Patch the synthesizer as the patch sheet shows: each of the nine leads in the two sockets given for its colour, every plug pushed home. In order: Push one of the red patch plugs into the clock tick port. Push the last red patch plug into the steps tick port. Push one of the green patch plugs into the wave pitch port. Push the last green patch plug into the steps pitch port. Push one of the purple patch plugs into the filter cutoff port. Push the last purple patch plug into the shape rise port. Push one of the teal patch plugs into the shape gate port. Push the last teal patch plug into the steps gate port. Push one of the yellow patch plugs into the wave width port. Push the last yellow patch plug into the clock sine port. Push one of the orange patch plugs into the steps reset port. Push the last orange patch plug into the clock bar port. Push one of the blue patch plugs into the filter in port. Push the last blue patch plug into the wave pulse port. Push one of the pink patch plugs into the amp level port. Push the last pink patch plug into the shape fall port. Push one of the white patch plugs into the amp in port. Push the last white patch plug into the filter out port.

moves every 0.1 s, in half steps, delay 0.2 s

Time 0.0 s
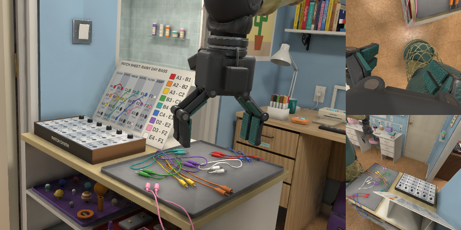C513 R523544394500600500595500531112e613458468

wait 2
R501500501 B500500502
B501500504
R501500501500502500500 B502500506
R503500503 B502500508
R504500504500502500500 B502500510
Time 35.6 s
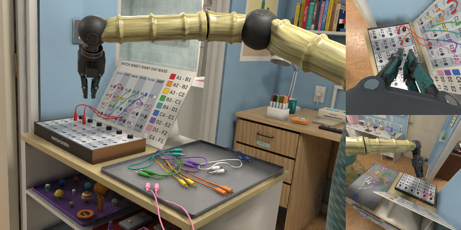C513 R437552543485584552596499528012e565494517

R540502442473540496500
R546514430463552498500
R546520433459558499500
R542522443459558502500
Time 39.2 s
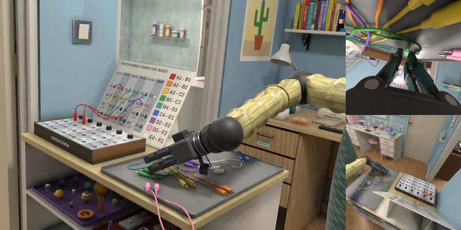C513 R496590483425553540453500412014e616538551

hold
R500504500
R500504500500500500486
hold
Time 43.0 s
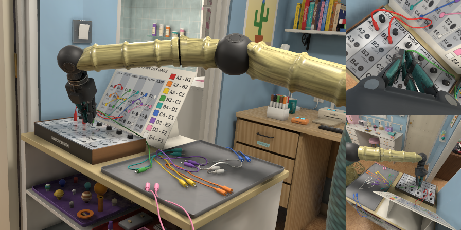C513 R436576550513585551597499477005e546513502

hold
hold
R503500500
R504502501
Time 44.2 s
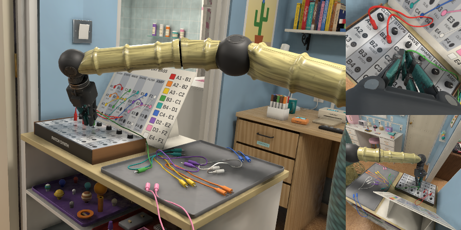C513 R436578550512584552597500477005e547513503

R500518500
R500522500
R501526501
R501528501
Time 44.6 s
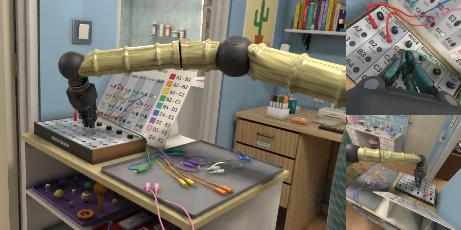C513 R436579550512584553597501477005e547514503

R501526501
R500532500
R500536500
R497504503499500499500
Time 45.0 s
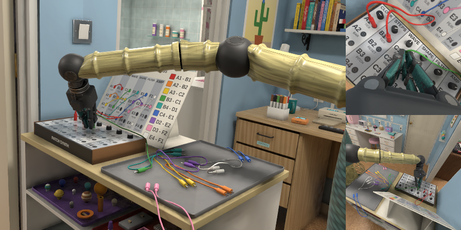C513 R436581550512583554597501477005e547515503

R499504501496500499500
hold
hold
hold
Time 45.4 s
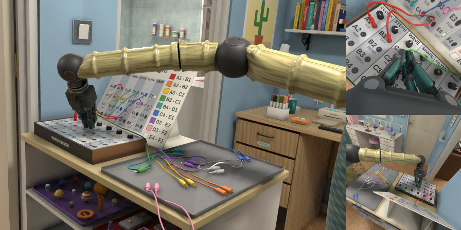C513 R436581550513584553597500476006e546515503

hold
R500500500500500500500
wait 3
R500500500500500500510
R500500500500500500506
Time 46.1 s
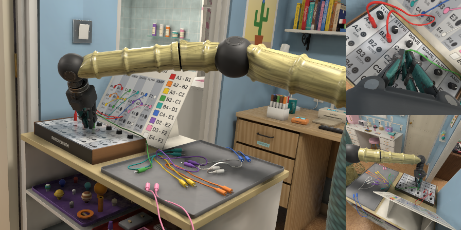C513 R436581550513584553597500476006e547514503

hold
hold
hold
R498482487497500500500
R495458470
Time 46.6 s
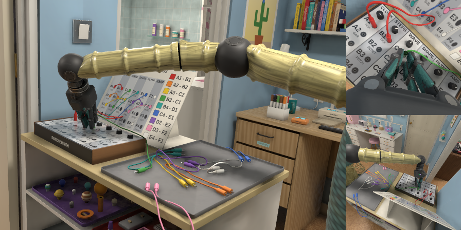C513 R436581550513584553597500476012e547515503

R494430455497500500500
R492414445
R499414452
R514426463
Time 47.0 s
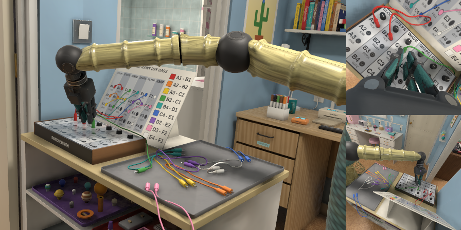C513 R435573545512584552597500477012e547510502

R517454480
hold
R500500500
hold
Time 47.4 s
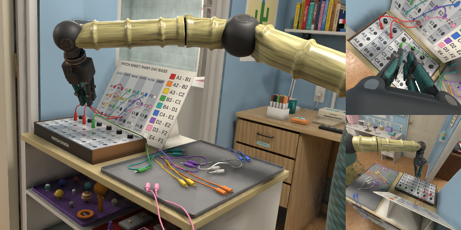C513 R437557537512585552597500477012e549499501

R501498499500500500510
R513496487494502503500
R527496470486504503500
R552502450468510507500
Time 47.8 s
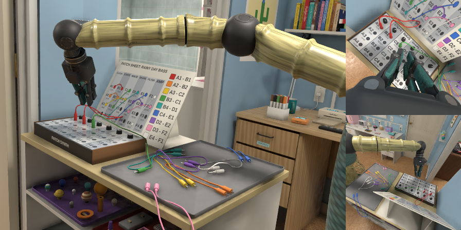C513 R437557536513585552597500476012e549499501

R570516428449514515500
R580524424435518521500
R580528427428522525500
R573524437430522526500
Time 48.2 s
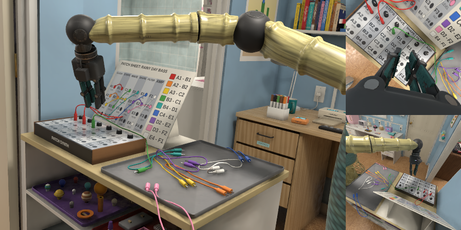C513 R447558526509594532596501470022e561496513

R567524443435520526500
R566524447437518528500
R567528448437518530500
R574534447435520535500
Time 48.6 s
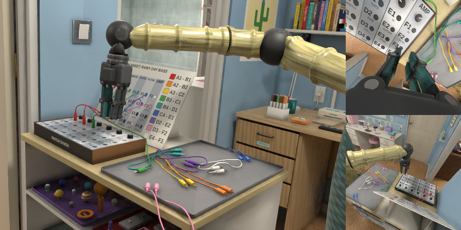C513 R462564512491598485590502456022e586508536

R583538438435520538500
R583546438442518536500e653606541
R577558441451516533500e632596522
R559560451465512524500
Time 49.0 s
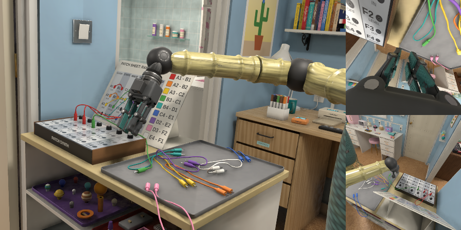C513 R478571499464577448583501444022e617531551

R535554473480506514500
R514534489
R504516493
hold
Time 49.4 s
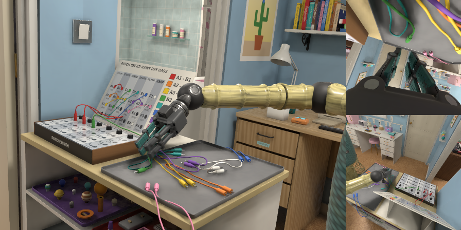C513 R490582490446554435577501437022e638547554

hold
hold
hold
hold
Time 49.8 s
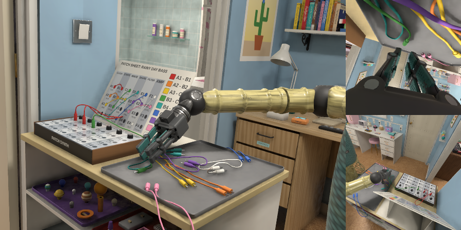C513 R491584489446553435577500437022e639549554

R499500499
hold
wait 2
R499512501499508501494
R497526506499516501500
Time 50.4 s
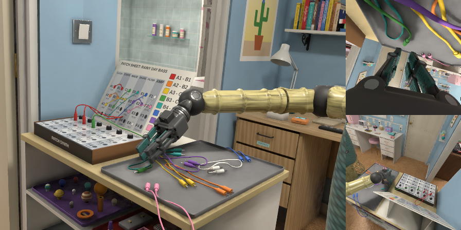C513 R491584489446553435577500437022e638549554

R499528504500512500500
R499522501
R499518499
R501514499
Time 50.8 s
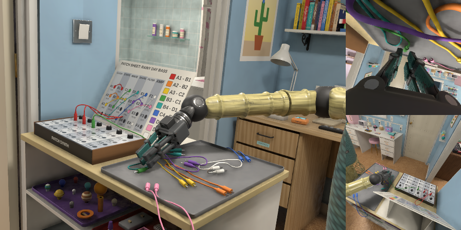C513 R490589490441553439573500431016e640549554

R501510499
R500508500
hold
R500506500500500497484
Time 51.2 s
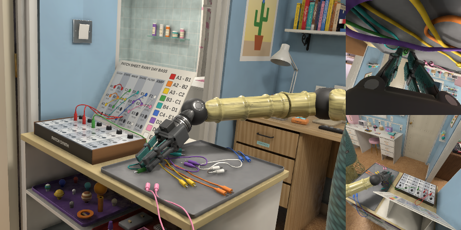C513 R490591490441553439572501431016e640551554

hold
hold
hold
hold
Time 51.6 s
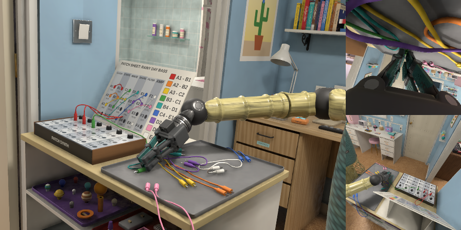C513 R490591490441553439572501431006e640551554

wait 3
R499474499503498497500
R497440500506496494500
R489396500515488487500
R480370503522482480500
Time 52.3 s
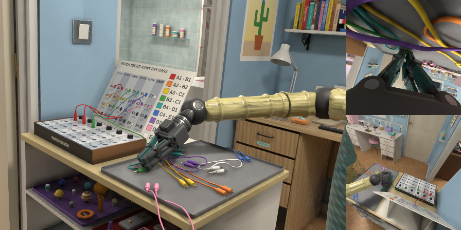C513 R490588490442554439573500432006e639546554

R463364512534476474500
R449378523539472471500
R428410539545470471500
R413444552549468473500
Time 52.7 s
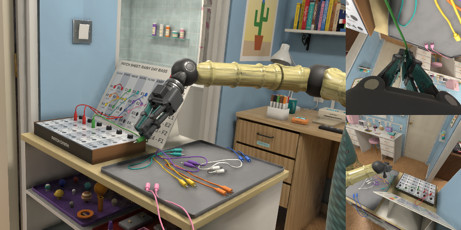C513 R486565491457569442580501440006e627528553

R402474561552468475500
R398494568555468478500e343444414
R395506571561466481500e350458404
R392512576565464485500
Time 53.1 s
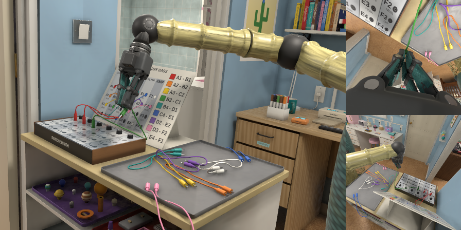C513 R469551503484592463592500461006e596507541

R392510579566464489500
R392508579565466494500
R389502582562464499500
R385504583561464504500
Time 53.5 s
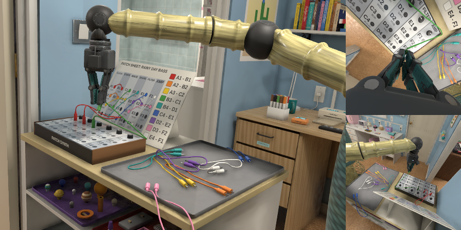C513 R447555520502600503599499485006e566501520

R399528580551472505500
R413554577541478507500
R436572560528484505500
R459578533518490504500
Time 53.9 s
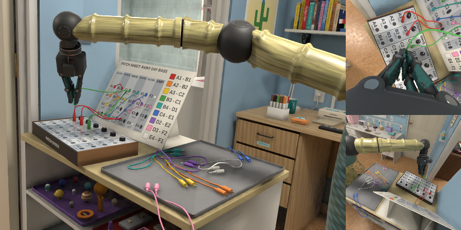C513 R424557537498591540600499508005e545505498

R482564516
R493544507
R499524501
hold
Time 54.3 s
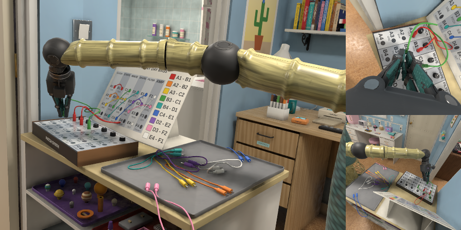C513 R415572546492585552599500515005e536519489

R500502500
hold
hold
R501496499
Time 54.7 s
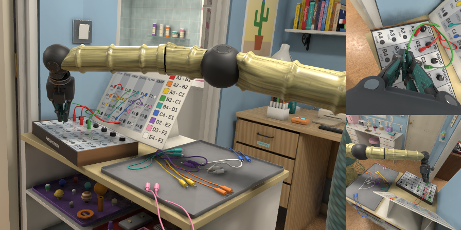C513 R414575546492585552599500516005e536521489

R503474500500494500500
R503450500500486500500
R506428500500470500500e546446556
R507418499500452500500
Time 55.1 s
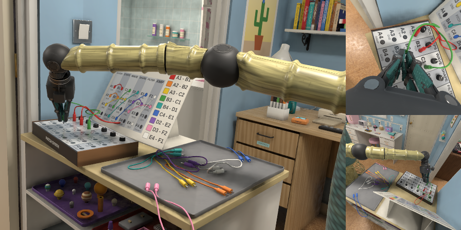C513 R414573546491585552598500517005e537519490

R508422500499442501500
R506432500499436501500
R501442499497434500500
R501454501497434500500
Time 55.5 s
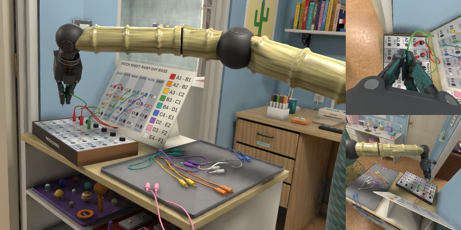C513 R416558546476584548589499546005e549507504

R503486506499434501500
R503518508499436501500
R503546511499444501500
R503556511499454501500
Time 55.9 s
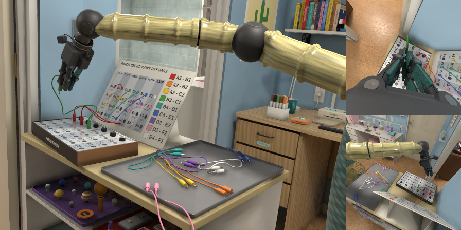C513 R416548546456585531557499582005e561504516

R501546507500466500500
R501530504500480500500
R500514500500492500500
hold
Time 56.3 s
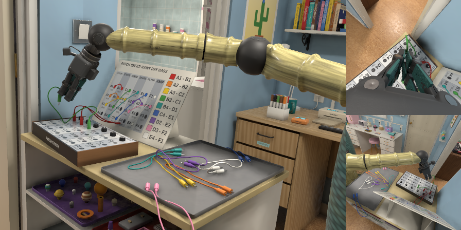C513 R417558548449585513525500597005e565514523

hold
hold
R499504496499522496500
R496510493497548489500
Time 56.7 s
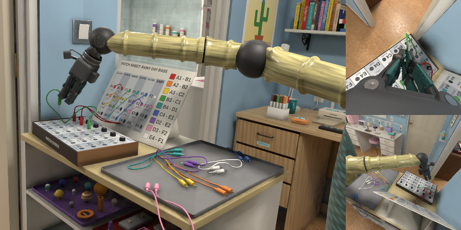C513 R417560548448585511522500598005e565516523

R493514487494564486500
R494518486493566485500
R497532492496548490500
R497548497499524496500
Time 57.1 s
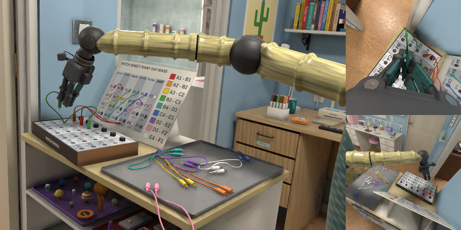C513 R416563546461589524554501584005e559513517

R500554500500508497500
R501546501
R501526499
hold
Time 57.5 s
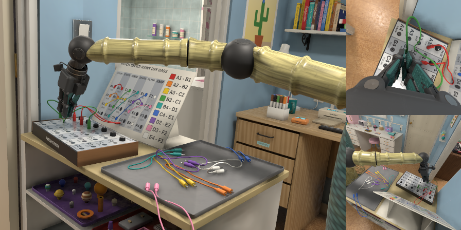C513 R416573546469591528567500574005e552516510

R500498500
hold
hold
hold
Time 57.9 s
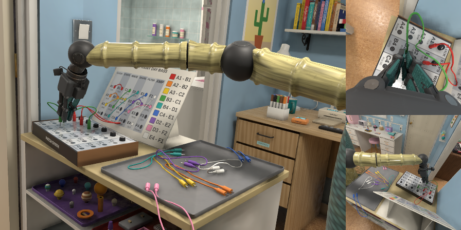C513 R416575546469591528567500574005e552517510

hold
R503502500501500499500
R503504500504500496500
R503506500504500496500
R501508499503502497500
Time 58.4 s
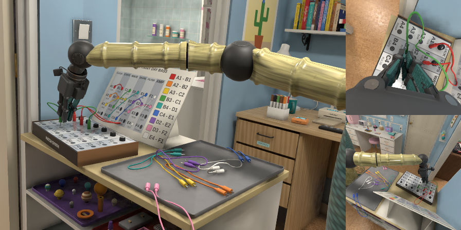C513 R416575546469591529567499574005e552517510

R500512497
R499512499
R500512500
R500514500
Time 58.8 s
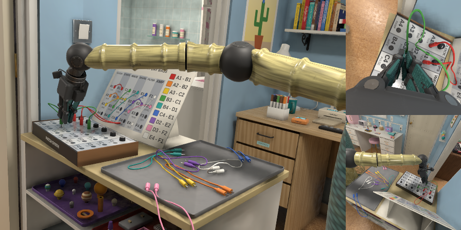C513 R416577546471590532567496574005e551518510

R500518500
R500518500
R500520500
R500524500
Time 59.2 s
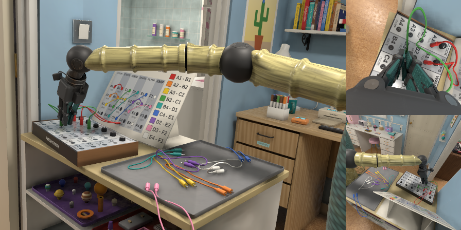C513 R416578546471590532567496574005e551519510

R500528500
R500530500
R500528500
R500534500
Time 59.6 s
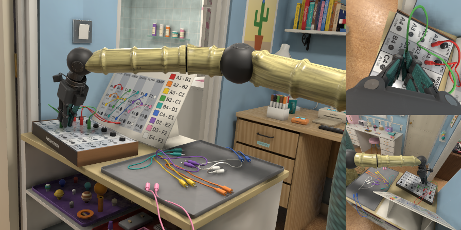C513 R416580546470590532568496574005e552519510

R500538500
R497504503500500500500
R499504501496500496500
hold
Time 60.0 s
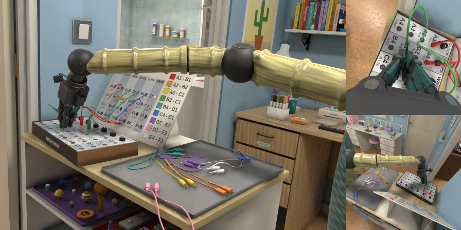C513 R416580545469589534567496574005e552519511

hold
R500506500
hold
R500500500500500500500
hold
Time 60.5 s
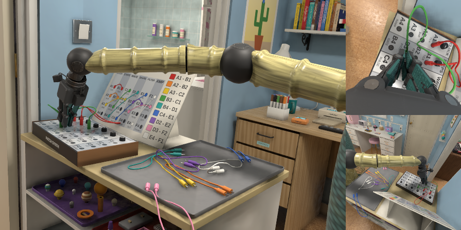C513 R416580546470590532567496574005e552519510

hold
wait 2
R500500500500500500510
R500500500500500500506
hold
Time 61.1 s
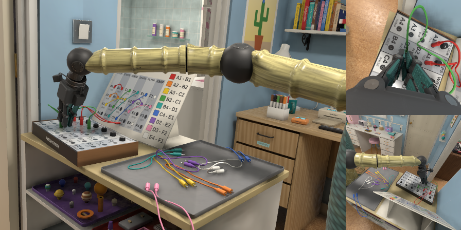C513 R416580546470590532567496574005e552519510

hold
R504490496499500499500
R513470487497500497500
R520444480
